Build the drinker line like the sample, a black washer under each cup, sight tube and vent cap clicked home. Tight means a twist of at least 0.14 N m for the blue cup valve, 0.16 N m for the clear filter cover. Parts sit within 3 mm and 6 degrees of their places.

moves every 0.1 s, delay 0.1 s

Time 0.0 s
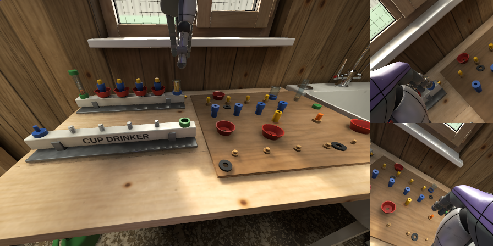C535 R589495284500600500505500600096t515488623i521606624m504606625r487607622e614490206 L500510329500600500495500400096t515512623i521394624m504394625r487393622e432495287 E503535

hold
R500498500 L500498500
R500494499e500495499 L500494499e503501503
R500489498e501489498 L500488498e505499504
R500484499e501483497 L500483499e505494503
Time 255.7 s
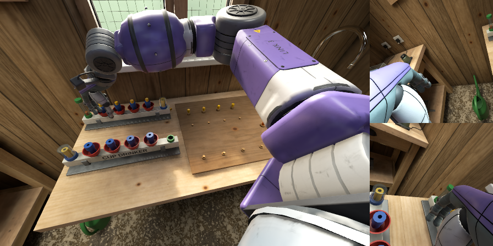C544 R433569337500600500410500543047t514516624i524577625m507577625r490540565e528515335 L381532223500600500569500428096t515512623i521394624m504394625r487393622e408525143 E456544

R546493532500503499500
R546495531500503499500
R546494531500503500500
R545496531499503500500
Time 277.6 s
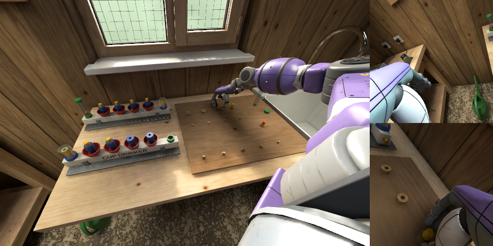C544 R546607396500600500431500572029t515525625i524569626m506569625r490540566e592532316 L381532223500600500569500428096t515512623i521394624m504394625r487393622e408524143 E456544

hold
Rt500504500i500496500m500497500
Rt500506500i500494500m500495500
Ri500494500m500495500
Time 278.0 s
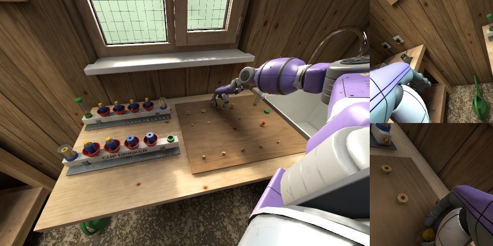C544 R546606395500600500431500572025t515527625i524567626m506567625r490540566e592532316 L381532223500600500569500428096t515512623i521394624m504394625r487393622e408524143 E456544

Rt500505500i500493500m500495500
Rt500505500i500493500m500495500
Rt500505500i500493500m500495500
Rt500505500i500493500m500495500
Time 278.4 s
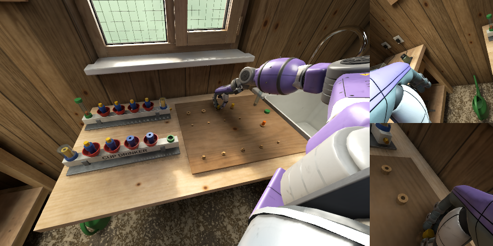C544 R546606395500600500431500572012t515533625i524558626m506561626r490540566e592532316 L381532223500600500569500428096t515512623i521394624m504394625r487393622e408524143 E456544

Rt500501500i500496500m500495500
Ri500499499m500497500
Rt501506498i499495498m500498498r500500499
Rt501512497i499494498m500497498r500500497
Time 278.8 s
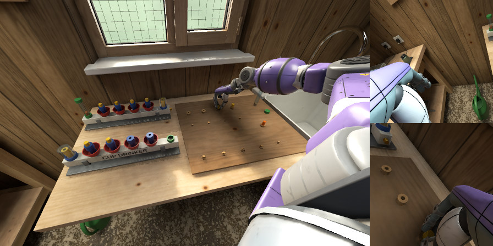C544 R546606396500600500431500572008t515533625i524556626m506557626r490540566e592532316 L381532223500600500569500428096t515512623i521394624m504394625r487393622e408524143 E456544

hold
R500499500t501510497r500500497
R500492500m500496498r500500497
R499483500
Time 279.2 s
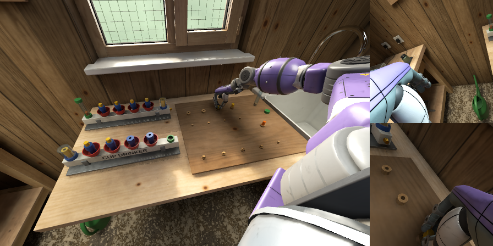C544 R546606395500600500431500572006t515535625i525555626m506558626r490541563e592532316 L381532223500600500569500428096t515512623i521394624m504394625r487393622e408524143 E456544

R494476496r500500497
R486473490
R474473482r500501497
R465476475
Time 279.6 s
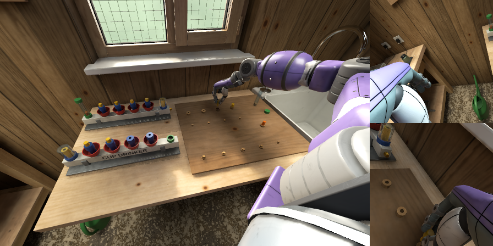C544 R542596393500600500431500572006t515535624i525555626m506558625r490541559e594532313 L381532223500600500569500428096t515512623i521394624m504394625r487393622e408524143 E456544

R459481470t501510497i498494498m500495498r500501498
R458485469t501512496i498493497r500501498
R457488469m500494497
R455489468r500501499
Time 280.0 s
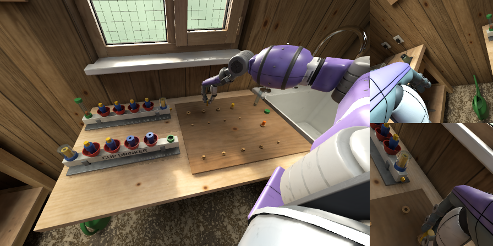C544 R525588380500600501431500572006t515535624i524554626m507558625r490542557e596531312 L381532223500600500569500428096t515512623i521394624m504394625r487393622e408524143 E456544

R456490468t502512496
R455490467
R456491468
R455491468
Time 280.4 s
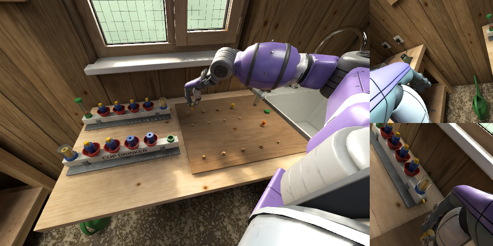C544 R506583366500600500431500572005t515535624i525554626m507558625r490543556e592530316 L381532223500600500569500428096t515512623i521394624m504394625r487393622e408524143 E456544

R455492468e473495522
R456493468e469492522
R456493468
R455494467
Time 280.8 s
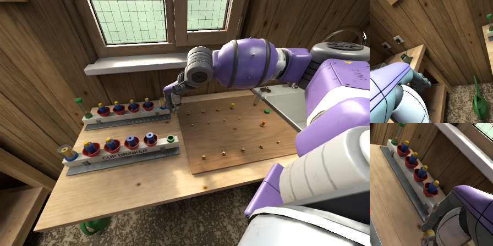C544 R487580352500600500431500572005t515535624i525554626m507558625r490543556e581528324 L381532223500600500569500428096t515512623i521394624m504394625r487393622e408524143 E456544

R454494467
R455496468
R456498468e448492514
R458500469e448492511 Le500500500
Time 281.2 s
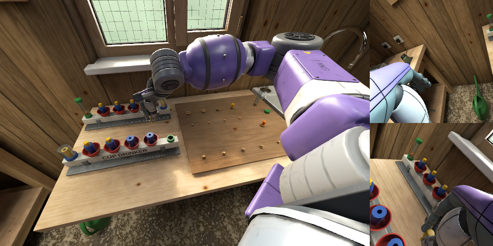C544 R467578338500600500431500572005t515535624i525554626m507558625r490543556e562526333 L381532223500600500569500428096t515512623i521394624m504394625r487393622e408525143 E456544

R461503472t502510497i498494498m499495498e451495507
R469507477t502511497
R480507485
R491510493
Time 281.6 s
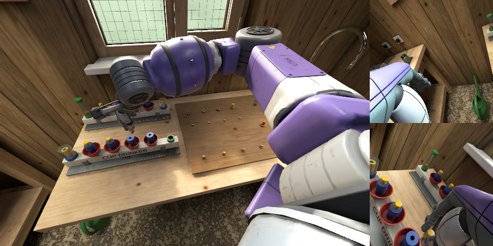C544 R452579326500600500431500572006t515536624i524555626m506558625r490543556e541523337 L381532223500600500569500428096t515512623i521394624m504394625r487393622e408524143 E456544

R497507498
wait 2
R500500500
hold
R499502500
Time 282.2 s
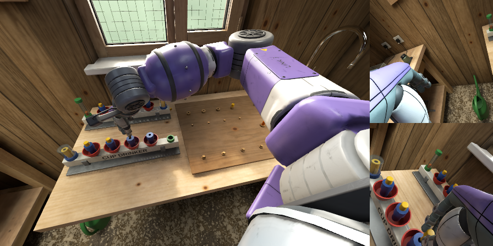C544 R451582325500600500431500572006t515536624i524555626m506558625r490543556e538525337 L381532223500600500569500428096t515512623i521394624m504394625r487393622e408524143 E456544

R499504500
R499505500
R500504500
R500504500
